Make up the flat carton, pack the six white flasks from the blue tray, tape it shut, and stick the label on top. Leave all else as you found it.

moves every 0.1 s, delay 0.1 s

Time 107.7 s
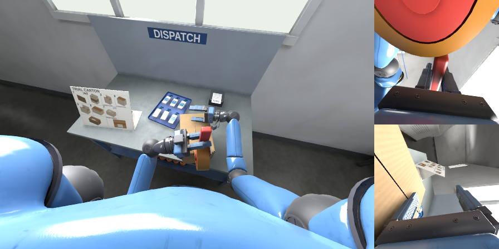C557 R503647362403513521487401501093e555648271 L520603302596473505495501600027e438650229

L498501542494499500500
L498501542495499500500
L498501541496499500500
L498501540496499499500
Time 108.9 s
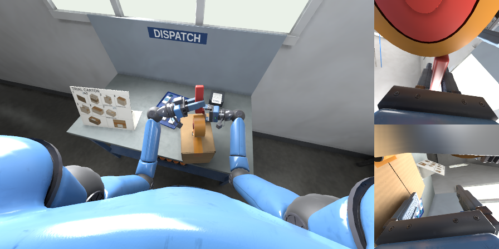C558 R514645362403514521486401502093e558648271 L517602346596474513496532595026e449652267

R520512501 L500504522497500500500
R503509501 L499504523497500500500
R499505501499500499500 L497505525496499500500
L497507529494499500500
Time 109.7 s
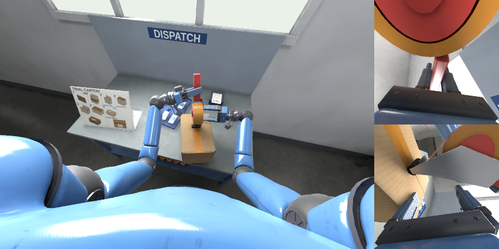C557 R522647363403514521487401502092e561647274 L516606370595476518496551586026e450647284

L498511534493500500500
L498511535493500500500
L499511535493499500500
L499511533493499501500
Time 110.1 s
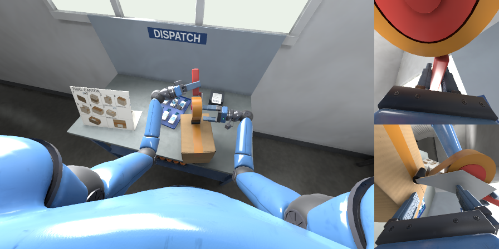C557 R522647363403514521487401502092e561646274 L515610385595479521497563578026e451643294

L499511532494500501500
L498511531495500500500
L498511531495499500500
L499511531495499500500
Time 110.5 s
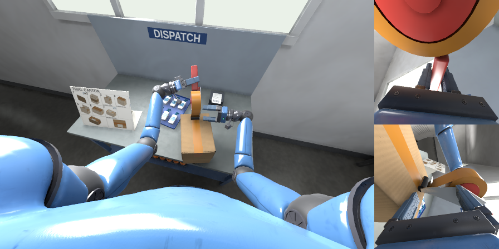C557 R522647363403514521487401502092e561647274 L514614398595481524497572570026e451636304

L499511531496500500500
L498510531496500500500
L498510530497499500500
L499508528499499501500
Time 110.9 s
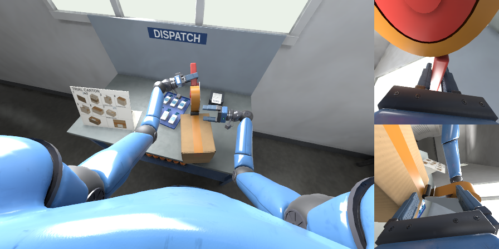C557 R522647363403514521487401502092e561647274 L514618413595483526497580561026e451624318

L499506523
L499506513
L500510501
L501506492
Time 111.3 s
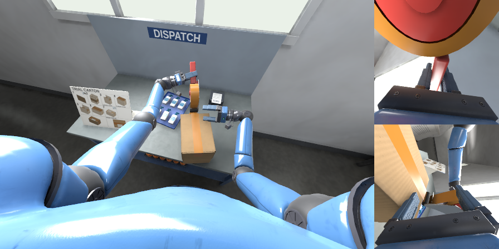C558 R522647363403514520487401503092e561647273 L513621418595484526496578563026e452615325

L502497487498500500500
L501491489
L501492495
L501503499495501499500
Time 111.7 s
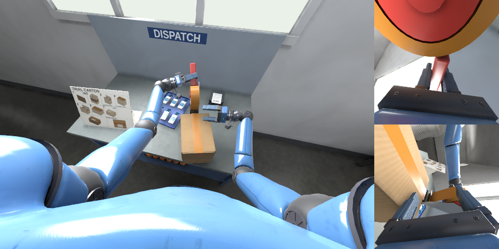C558 R522647363403514520487401503092e561647273 L513620414595484526496576564027e451622320

L501514500
L500520500495500499500
L500520500
L501520500
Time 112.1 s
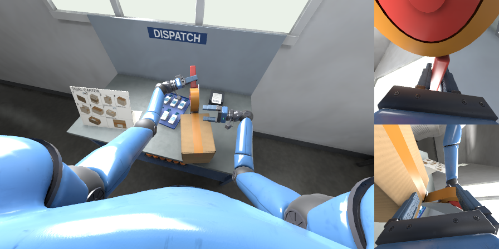C558 R522647363403514520487401503092e561647273 L513625414595483526496576564026e452621320

L501517498496500500500
L501504490502500500500
L502491481508500500500
L502484476511501500500
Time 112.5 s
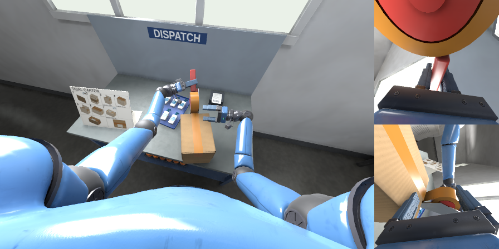C558 R522647363403514520487401503092e561647273 L514629411595482525496572569026e452622319

L501482478511501500500
L500486496506500500500
R502502500 L500486512503500500500
R513490501 L500475508505500500500
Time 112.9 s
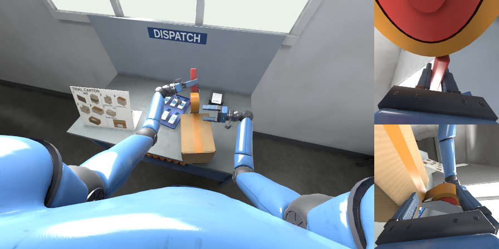C557 R522647363403514520487401503092e561647274 L514622406595478521496560580026e451629313

R527478502 L500465495506500501500
R538473501 L501459487507500501500
R540478499 L501456485508500500500
R525488500 L501457485508500499500
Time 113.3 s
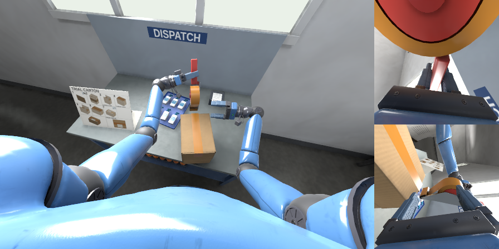C558 R535639363403514521486401503093e565645276 L514607403596478519495550586026e451628313

L501461488507500499500
R499500500 L500477494
L499492498
hold
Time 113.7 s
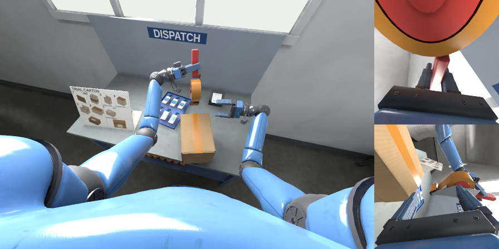C558 R539637364403514520486401503093e568643278 L514594400596476517495543590026e451629313

L500499499500500500500
hold
hold
hold
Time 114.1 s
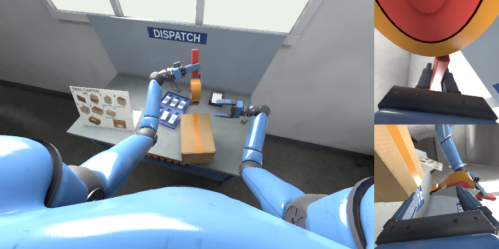C558 R539637364403514520486401503093e568643278 L514594400596476517495542590026e451629313

hold
L500498499
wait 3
R500497500 L500497499
R500491500e500491501 L500490499e500491500
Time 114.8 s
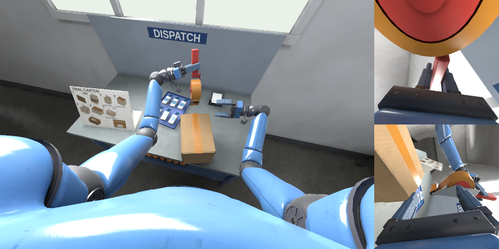C558 R539637364403514520486401503093e568643278 L514594399596476517495542590026e451629312

R500484499e500483500 L500483499e500482500
R500482498e500480500 L500481499e500480500
R500486498e500486500 L500486498e500485500
L500492499
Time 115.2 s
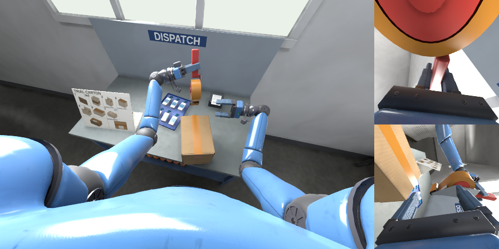C558 R539637364403514520486401503093e568643278 L514594399596476517495542590026e451628312

hold
hold
hold
hold
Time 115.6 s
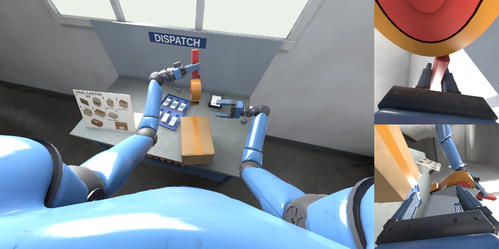C558 R539638364403514520486401503093e568643278 L514594399596476517495543590026e451629312

R509514484 L486517494501501508500
R518529469 L473536489503501515500
R521535464 L468543487503502517500
R521534465 L469543486502502517500
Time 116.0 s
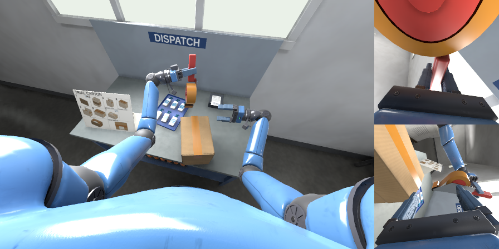C558 R543644357403514521486401503093e568646272 L508602397598487516491539592026e448631311

R521535465 L469543487501501517500
R520533467 L470544487501501517500
R512520480 L470543486500501518500
R504506493 L469544485499501518500
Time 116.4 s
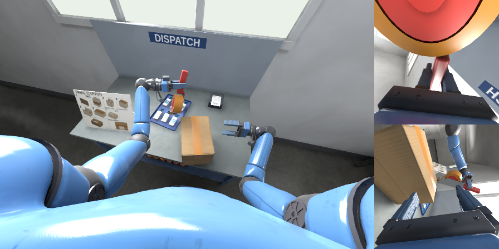C558 R552659342403514521487401503093e567649262 L495622392598512513484532593026e442634307

L469544485499501517500
L469544485499501517500
L469543485499501517500
L468543484499501518500
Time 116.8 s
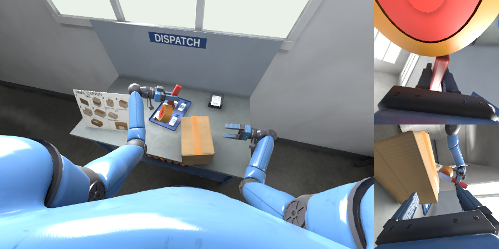C558 R553661341403514521486401503093e567650261 L481641386592536512477527593026e439638301

L468543483499501518500
L468543483499501518500
L467542484499501518500
L467542484499502518500
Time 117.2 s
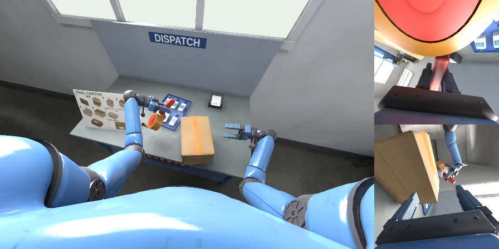C558 R553661341403514520486401503093e567650261 L467660379580559511473521594026e436641296

L467542485499502518500
L466542485499501518500
L466542485499501518500
L466542485499501518500
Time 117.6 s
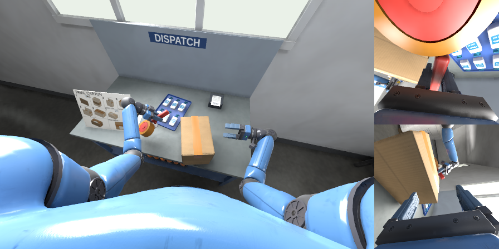C558 R553661341403514520486401503093e567650261 L453679373563577509471513595026e436644290

L465542486500501519500
L465541486500501519500
L465540485499502519500
L467539485499503519500
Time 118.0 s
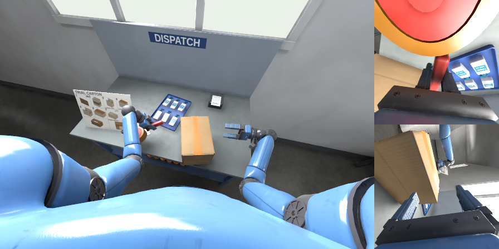C558 R553661341403514520486401503093e567650261 L438698367542590508470505595026e436646285

L479536490500502513500
L492532496
L498523499
L500514500500500502536
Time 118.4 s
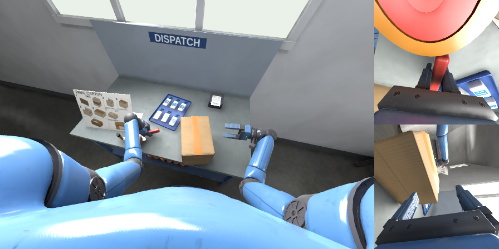C558 R553661341403514520486401503093e567650261 L429714363527596507473501596026e436647283

L500506499
hold
hold
hold
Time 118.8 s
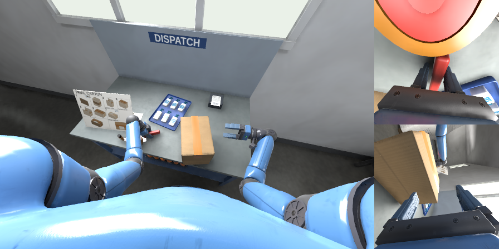C558 R553661341403514520486401503093e567650261 L428718363526596507473500596045e436647283

hold
L500497500
L500478500
R499501500503499500500 L504458499501500498532
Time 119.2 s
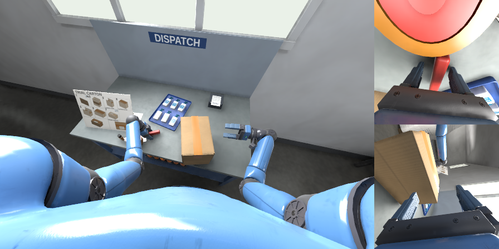C558 R553661341403514520486401503093e567650261 L429717363526596507473500596062e436647283

R497507501515497500500 L522459495503502486500
R495514502527494500500 L540470490505505473500
R493518502533493500500 L549477484506506467500
R493519502534493499500 L551480480505506466500
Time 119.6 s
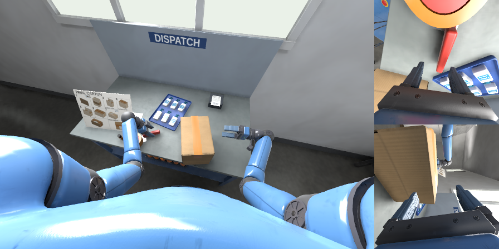C558 R552664341402509518487403481093e568649263 L438702361545589510476501597062e437648279

R493519502534493499500 L551482477504507465500
R494518502535493499500 L550481475505506464500
R493519501535494499500 L548481474505505465500
R493519501534495500500 L546481474505506465500
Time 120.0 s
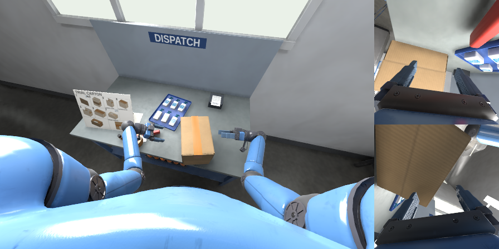C558 R549673342401502510492426433093e570646270 L460693351583555510486503599094e439651271

R493519501534494499500 L542483474505505465500
R493519502535494498500 L536486475505504467500
R493518500534494499500 L521491484503502479500
R494516498532494499500
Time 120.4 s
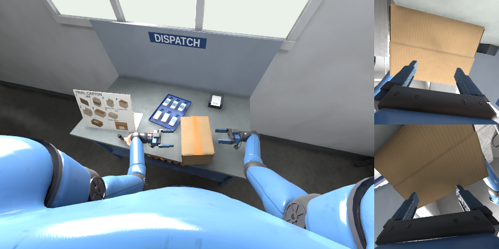C558 R545681343400499502499470405093e574641280 L478686340600507505495500600094e441652266

R497509498520496499500 L500499499500500498500
hold
R500500500
hold
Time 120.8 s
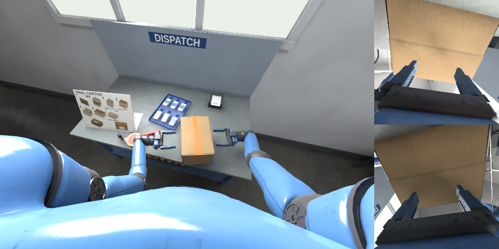C558 R544685342400500495505500400093e576636288 L480686339600500505495500600094e442652266

R498500500 L502500500
R490501499 L510500501
R482500498 L518500501
R481499498 L519500500
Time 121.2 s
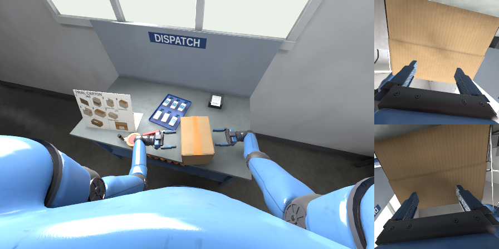C558 R542686342400500495505500400093e574637286 L481686339600500505495500600094e442652266

R484500498501500500500 L516500500
R487500499 L512500500
R491499499 L509499500
R494495500498500500500 L506495500498500500500
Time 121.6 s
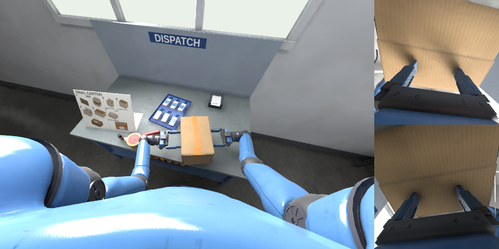C558 R535686341400500495505501400093e570641282 L488686339600500505495500600094e443652265

R494490500496500500500 L506489499496500500500
R494485499493500501500 L506485499493500499500
R493482498488500502500 L505482499489500497500
R494479499482501504500 L505478500482499495500
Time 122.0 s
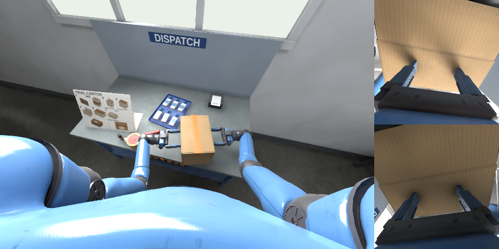C558 R535681341400500495505494400093e569643279 L488682339600500505495506600094e444653263

R494478499477502506500 L504476500477499493500
R494479500475503507500 L504479501475498491500
R494483500474504508500 L504483501475497490500
R494489501474505507500 L504488501475495491500
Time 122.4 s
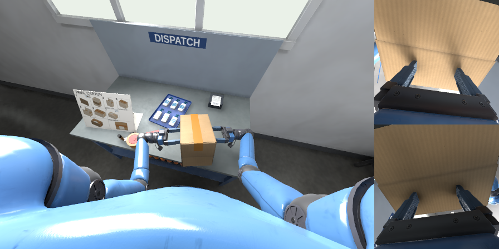C558 R535672341400493498504463407093e567645274 L488673339599493507496537593094e444653260

R494494500474506506500 L504493501475495492500
R494496501474506506500 L504495501475494492500
R494498501474506505500 L504497502474494493500
R494499501474506503500 L504499502474495495500
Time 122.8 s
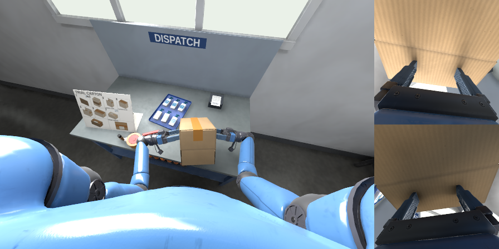C558 R535669342402485510503431428093e565648267 L487669340597485518497570572094e445653255

R493501500474506502500 L504501501474495496500
R493505501473506502500 L504504501474495497500
R494509501473505501500 L504508502473495497500
R494514501473504500500 L505513502474496498500
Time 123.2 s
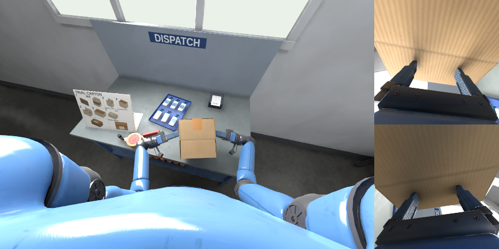C558 R535670343403488523501408461093e562651259 L487670341595489530498592539094e447653248

R494516501474504499500 L505516501474497499500
R493513501473503499500 L504512501473498499500
R493507501473503499500 L504507502473498499500
R493502500473503499500 L505501502473498500500
